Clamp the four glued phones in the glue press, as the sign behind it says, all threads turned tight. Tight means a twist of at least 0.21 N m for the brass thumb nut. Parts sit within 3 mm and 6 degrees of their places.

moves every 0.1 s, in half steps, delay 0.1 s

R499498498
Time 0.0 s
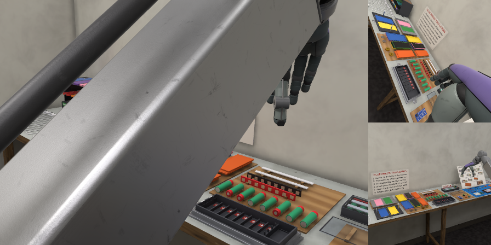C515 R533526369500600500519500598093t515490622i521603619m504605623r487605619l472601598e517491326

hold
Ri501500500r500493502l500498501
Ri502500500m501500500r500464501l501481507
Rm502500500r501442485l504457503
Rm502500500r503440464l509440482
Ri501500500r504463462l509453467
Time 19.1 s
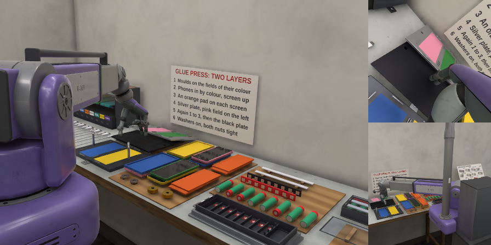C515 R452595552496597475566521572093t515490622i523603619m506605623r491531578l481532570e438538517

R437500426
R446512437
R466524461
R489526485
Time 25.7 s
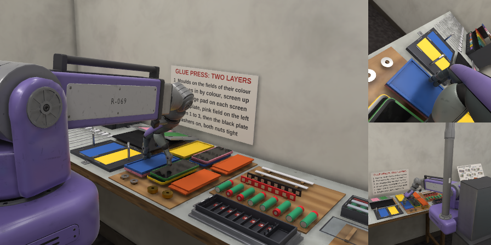C515 R480598499514599501427509568088t515496622i524599621m506599623r491531578l482532570e484542460

R484498514
R482498517
R480498518
R479498516
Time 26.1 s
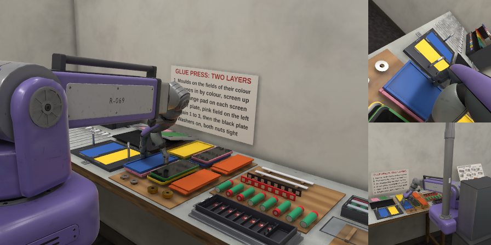C515 R477598502514599501427509568087t515496622i524599621m506599623r491531578l482532570e482542462

R481498516
R487498510
hold
R504492505504498500500
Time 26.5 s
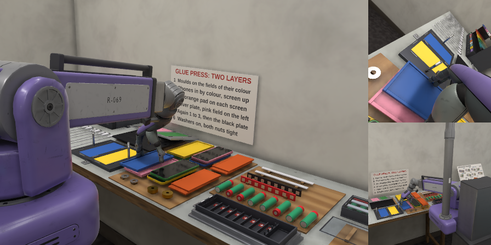C515 R473598505514599501427509568087t515496622i524599621m506599623r491531578l482532570e479542465

R509486514509498500500
R507494530516500501500
R503506540520500500500
R501508530513500500500
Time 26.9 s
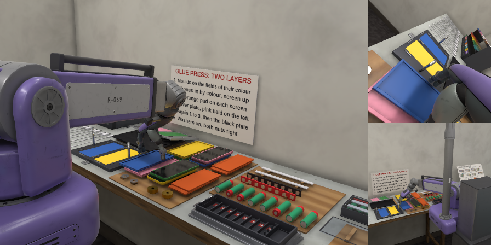C515 R474597509513599509427504568088t515496622i524599621m506599623r491531578l482532570e480542466

hold
hold
hold
hold
R505500497501496497500
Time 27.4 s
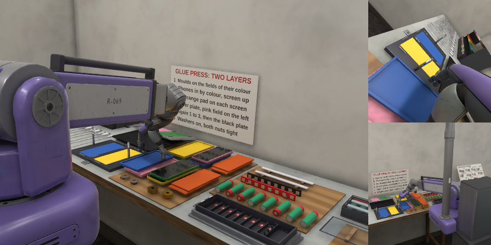C515 R474598512513598513427501568088t515496622i524599621m506599623r491531578l482532570e480544467

R507504497501492497500
R505516497
R502524499
R500518500
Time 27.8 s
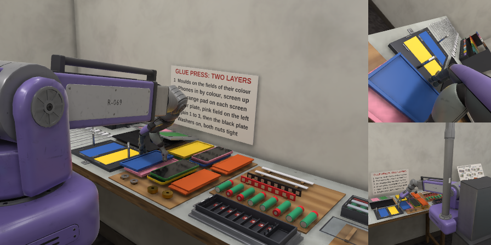C515 R475601512514598513424502565088t515496622i524599621m506599623r491531578l482532570e481545468

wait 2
R501498497
hold
Rt500502500i500497501m500497500
R501498497t500504500i500495501m500495500
Rm500495500
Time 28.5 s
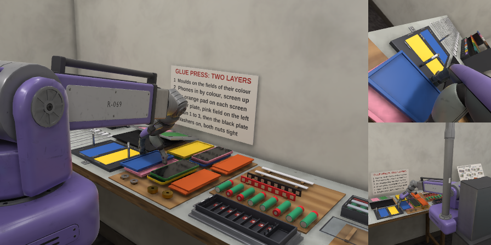C515 R475602512514598513424502565085t515497622i524597621m506597623r491531578l482532570e481547468

Rt500499500i500501500m500495500
Ri500503499m500499500
Rt500509501i500487502m500497500r500500498l501500500
Rt501520500i499481502m500493500r500499496l501499497
Rt501527500i499481502m500488500l502499496
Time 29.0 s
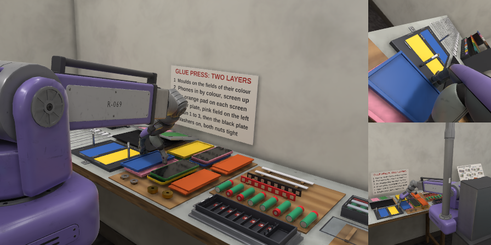C515 R475602512514598513424502565082t515497622i524595622m506594623r491531578l482532570e481547468

Rt502527499i499484501m500490500r500499496l502499496
Rr500499496l502500496
R501490497r500499496l501499496
R501476497t502525499r500499496l501499496
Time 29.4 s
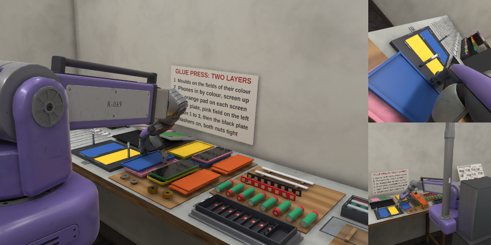C515 R475602512514598513424502565079t515498622i524592622m506592623r492530574l483531565e481547468

R501470497r500499496l501499496
Rr500499496
Rr500499496
Rr500499496l500501499
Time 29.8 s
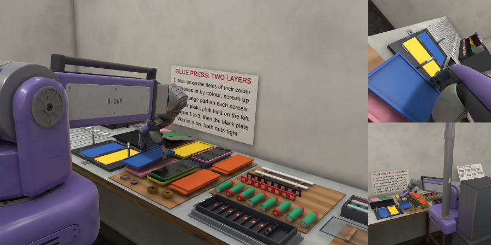C515 R475598512514598513424502565079t515498622i524592622m506592623r492529569l484530560e481544468

hold
R499490498
R499452498r500500497l500501499
R496412502
R480402514
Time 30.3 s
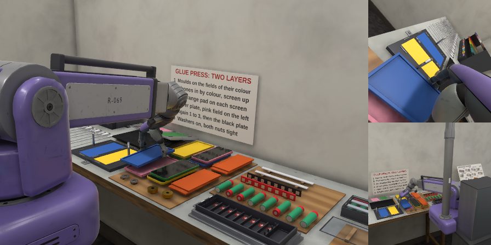C515 R475595512514598513424502565079t515498622i524592622m506592623r492528566l483531558e481541467

R458422528498500501500
R433466546
R418502560499502503500
R410520564500504504500
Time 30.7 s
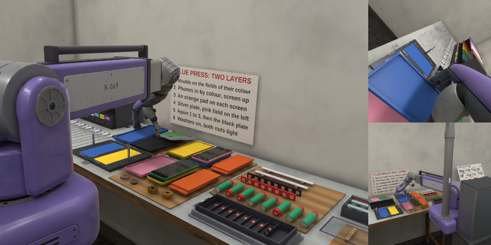C515 R468580518514598513424502565079t515498622i524592622m506592623r492528565l483531557e475529473

R409524564498504505500
R407526565
R408526567499502503500
R409532564500502504500
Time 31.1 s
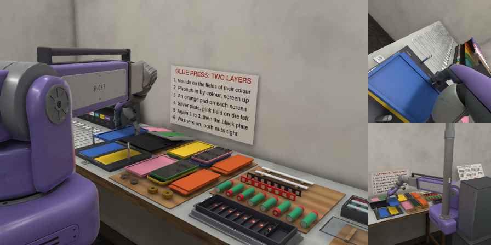C515 R449585531512599510426502567079t515498622i524592622m506592623r492528565l483531557e461533485

R419542558500502504500
R443560540
R470572521
R489554505
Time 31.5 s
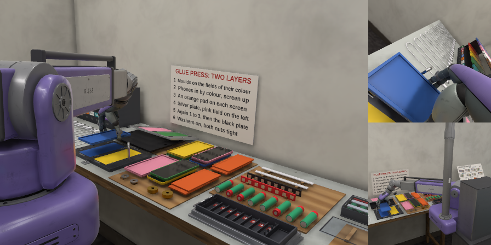C515 R433594543511599509427502568079t515498622i524592622m506592623r492528565l483531557e448541497

hold
R501502497
hold
hold
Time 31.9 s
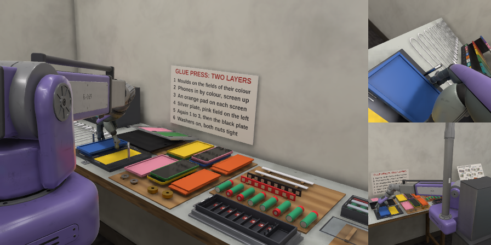C515 R432601544510599510427501568079t515498622i524592622m506592623r492528565l483531557e447547498

R502502499
R503504497
R503504497
R501500497499500498500
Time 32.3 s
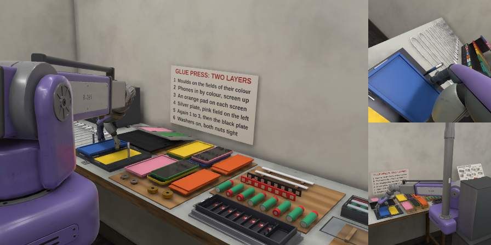C515 R432602544510599510427501568079t515498622i524592622m506592623r492528565l483531557e447547498

hold
hold
Rt502526499i498485501r500501498
Rt501513501i499492501m500495500r500500499
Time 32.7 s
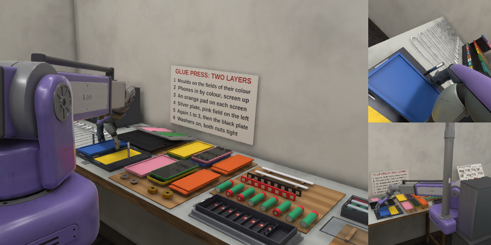C515 R432602544511599509427502568079t515498622i524592622m506592623r492528565l483531557e447548498

Rt499500500i501500500m500499500r500500501
Rt500499500i501500500m500501500
Ri500501500
Rt500499500m500501500r500500499
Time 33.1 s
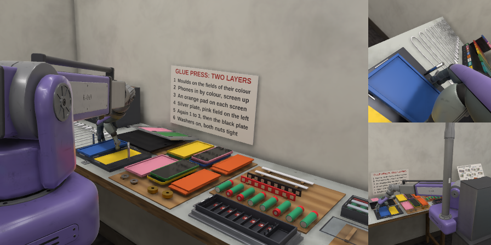C515 R432602544511599509427502568082t515496622i525593622m506593623r492528566l483531557e447548498

Ri500501500m500501500r500500499
Rt500495500i500504499m500505500
Rt500497500r500500503l499500504
Rt500499500i499505499m500504500r499502509l499500508
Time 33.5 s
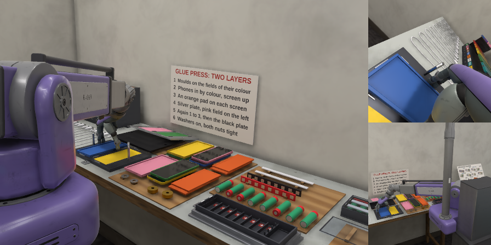C515 R432602544511599509427502568088t515493622i525596621m506597623r492528566l483531557e447547498

Rt500502500r499502508l500499508
R499498498499500503500i500501500l500501506
R496498500496500506500t500502500r500502504l500502504
R492498502494500507500r500501503l500502504
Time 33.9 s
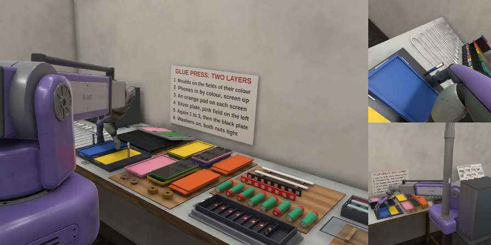C515 R432602544510599509427501568090t515494622i524599620m506599623r491530574l482531566e447547498

R490498502494500507500r500501503
R491496500494500507500l500500503
Rt500501500
hold
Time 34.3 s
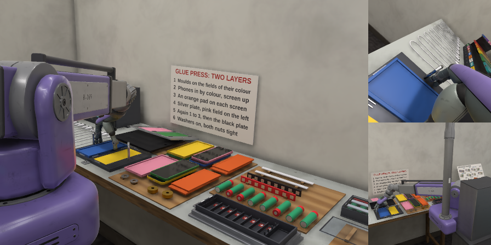C515 R430602544505600505427501568089t515495622i524599621m506599623r492531578l482532569e447548500

Rl500500501
hold
R505496497m500501500
R525486493i500499500m500500499
R551474487
R578474483499500498500
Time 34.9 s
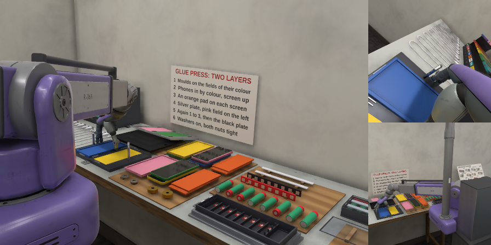C515 R432601544505600505427501568089t515495622i524599621m506600623r492531578l482532570e449547500

R598482483
R605490484500500496500m500500501
R610492484500500496500
R610492484497500495500
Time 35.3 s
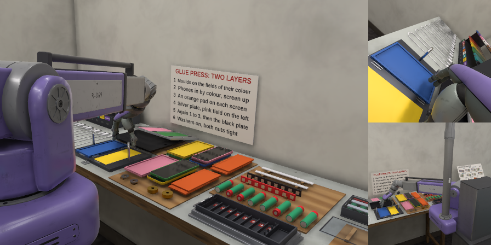C515 R449598541506600505427502568088t515495622i524598621m506599622r492531578l482532570e464544498

R610490484
R610490484498500496500
R610490484498500496500
R607490483497500495500
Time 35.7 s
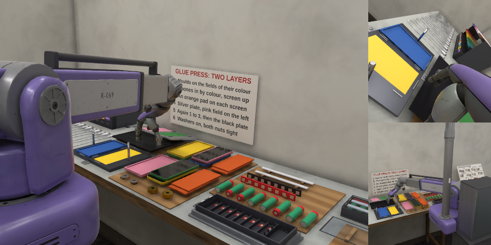C515 R472596538509600504427504568088t515495622i524598621m506599623r492531578l482532570e482542496

R609490483
R609490483500500496500
R607492483500500496500
R602498483497500495500
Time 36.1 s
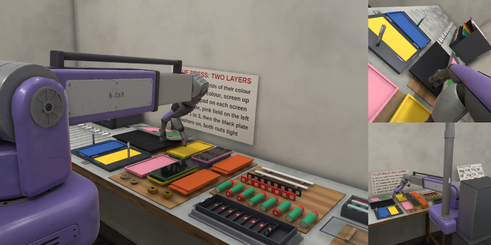C515 R494595535511599503427506568088t515495622i524598621m506599623r492531578l482532570e499540495

R591506487
R558506491
R522502494
hold
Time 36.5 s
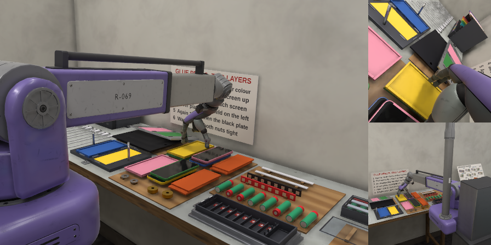C515 R511596533513599502427508567088t515495622i524598621m506599623r492531578l482532570e514541494

hold
hold
hold
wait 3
R501510497
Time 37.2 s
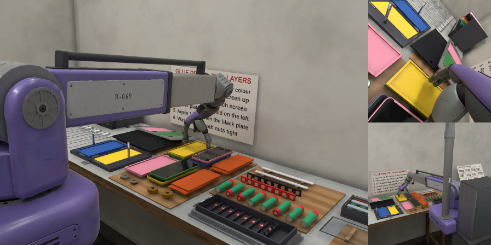C515 R512596532513599502427509567088t515495622i524598621m506599623r492531578l482532570e514541494

R501520497
R501516497
R500504500
R494498505
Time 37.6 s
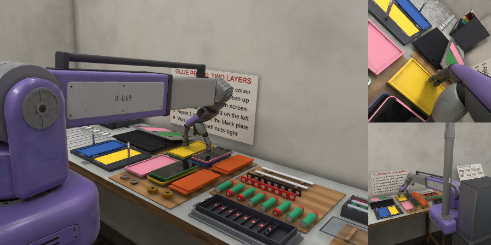C515 R512599532513599502427509567088t515495622i524598621m506599623r492531578l482532570e514543494

R485496511
R479496516
R479498516
R480498518502500499500
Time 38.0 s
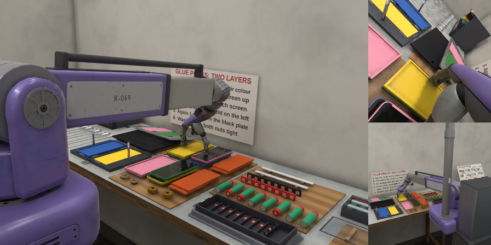C515 R509599535513599501427509568088t515495622i524598621m506599623r492531578l482532570e512543496

R481498516
R487498510
R494496501
R492490493500500504500
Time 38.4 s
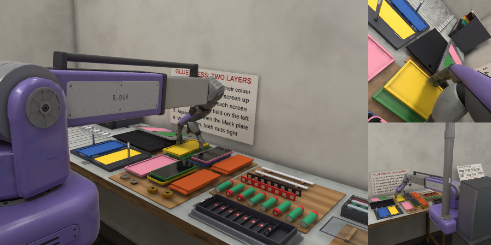C515 R506599538514599502427509568088t515495622i524598621m506599623r492531578l482532570e509543499

R484484490498500510500
R468492488497502517500
R457504489499502521500
R468508493498500514500
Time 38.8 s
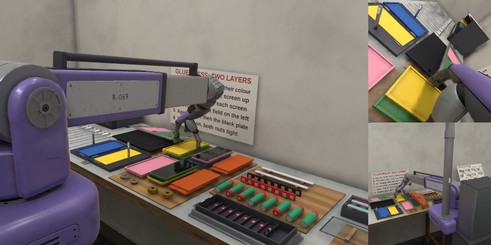C515 R502597537508600501427505568088t515495622i524598621m506599623r492531578l482532570e508543499

R485502496
hold
R501498497
hold
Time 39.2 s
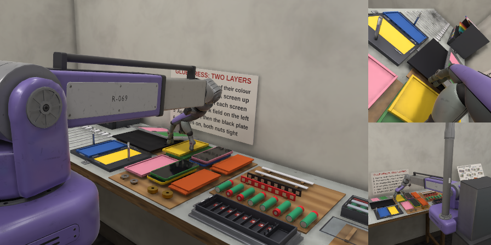C515 R497598536502600500427501568088t515495622i524598621m506599623r492531578l482532570e507545498

R501498497
hold
R503500497501498502500
R505504497501496502500
R505512497
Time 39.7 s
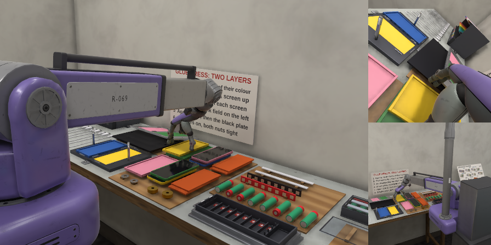C515 R498599536501600500426501568088t515495622i524598621m506599623r492531578l482532570e508545498

R501518497500498500500
R500514496
hold
R501498497
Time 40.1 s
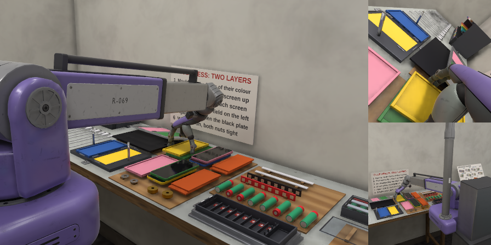C515 R498602536501600500425501566088t515496622i524598621m506599623r492531578l482532570e509548499

hold
hold
Rt500503500i500485503m500498500
Rt500504500i500483503m500496500
Rt500504500i499492502
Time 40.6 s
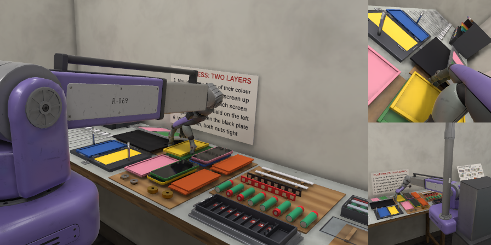C515 R498602536501600500425501566084t515496622i524592622m506598623r492531578l482532570e509548499

Rt500501500i499497500m500496499
Ri499498500m500496499
Ri499500500m500496500
Rm500495500
Rt500505501i500497501m500497501r500500499
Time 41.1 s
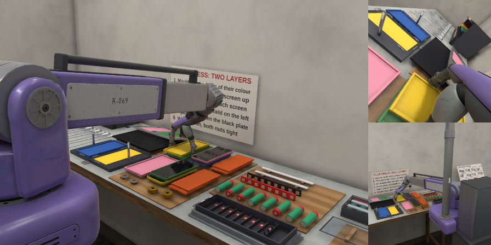C515 R498602536501600500425501566082t515496622i524592622m506593623r492531578l482532570e509548499

Rt500514501i500492501m500493500r500499496l501500498
Rt500524500i500488501m500489499l501499496
Rt501526500i499487501m500488499r500499496l502499496
Rt501526500m500487499r500499496l502499496
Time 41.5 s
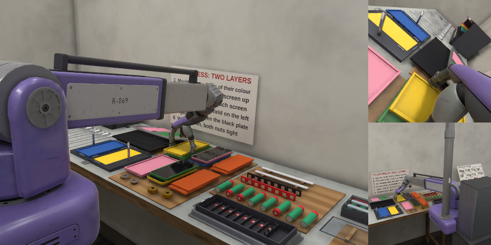C515 R498602536501600500425501566079t515497622i524591622m506591623r492531576l483532567e509548499

R501490497i499487502r500499496l501499496
R501474497r500499496l501499496
R499470498r500499496l501499496
R499480498r500499496
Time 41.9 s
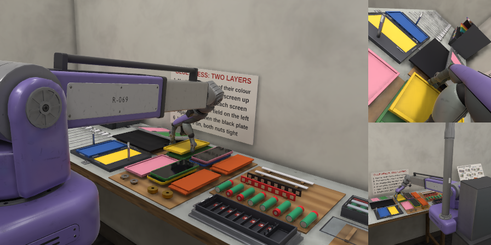C515 R498599536501600500425501566079t515497622i524590623m507591623r492529571l484530562e509546499

Rr500499496l500500498
Rr500499496
hold
R496494495m499488499r500500496l500501499
R468476488
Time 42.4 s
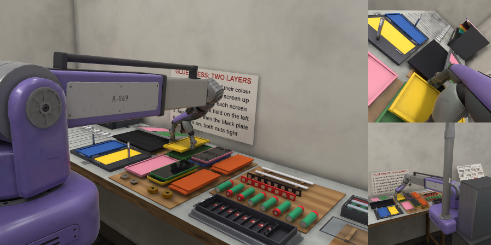C515 R498598536501600500425501566079t515497622i524590623m507591623r492528567l483530559e509544499

R437460478
R412458472502502499500
R404466469
R399470468503502501500r500501498l501500500
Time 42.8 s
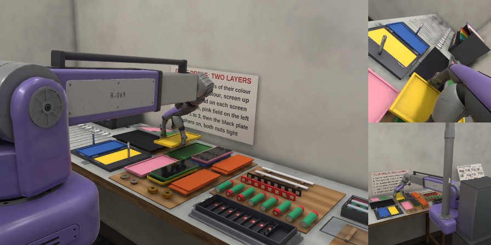C515 R488592533501600500425501567079t515497622i524590623m506591623r492528565l483531557e499539495

R399472468501502502500
R399472468501504502500
R399472468
R396472467501502502500
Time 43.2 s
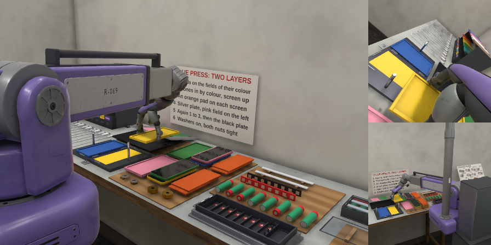C515 R467587527501600501427500568079t515497622i524590623m506591623r492529565l483531557e480535487

R399474468501502502500
R404486469503502501500
R413504470503502501500
R444538475501502502500
